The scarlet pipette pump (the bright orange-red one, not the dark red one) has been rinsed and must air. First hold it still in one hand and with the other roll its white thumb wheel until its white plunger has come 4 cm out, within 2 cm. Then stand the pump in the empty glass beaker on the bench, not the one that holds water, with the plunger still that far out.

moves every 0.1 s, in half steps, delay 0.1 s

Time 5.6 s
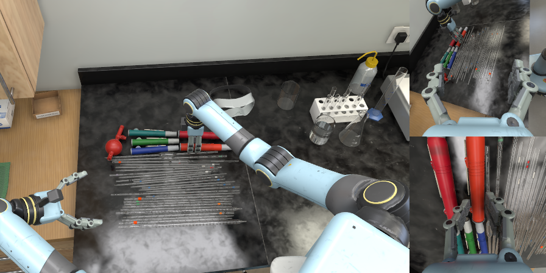C554 R507794454499600500505500400029e562732395 L444732369574549546533534412104e464705293

R500506518
R500502516
R501506506
R500512500
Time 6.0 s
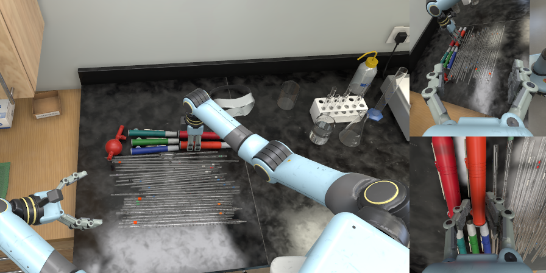C554 R507796456499600500505500400029e560729397 L444732368574549546533534412104e464705293

R500516498
R500512498
hold
hold
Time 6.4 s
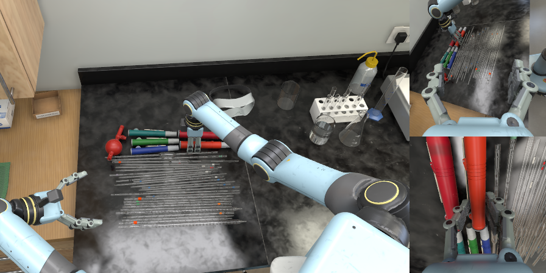C554 R507798456499600500505500400029e559728397 L444732368574549546533534412104e464705293

R500500500500502500471
hold
hold
hold
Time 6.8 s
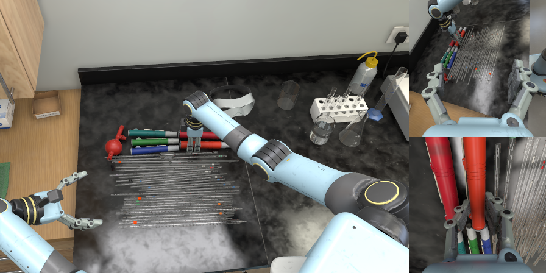C554 R507798456499600500504500400023e559728397 L444732368574549546533534412104e464705293

hold
hold
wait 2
R502486500 L506498501499500494500
R500468498 L510496503497498488500
